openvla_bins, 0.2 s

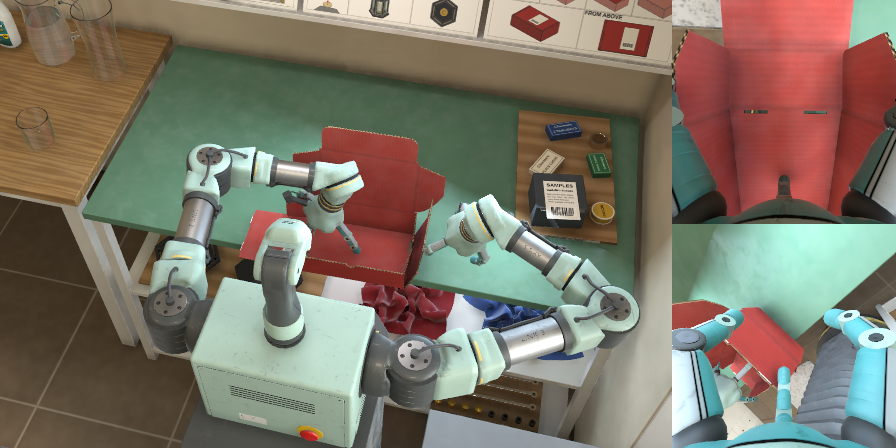R 257 40 1763, -12 21 97, -16 96 -22, 99, tips 0 -58 147, 50 29 147, -49 28 146. L -59 31 1908, -31 53 79, -28 -85 45, 142, tips 0 110 127, 95 -55 129, -97 -56 128. Base. Camera 1553, -1 -62 -79

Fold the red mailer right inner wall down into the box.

114 128 128 105 138 157 179 128 128 128 128 128 128 127 128 128 128 130 130 127 134 126 255 128 128 128 128 128 128 128 128 128 128 128 128
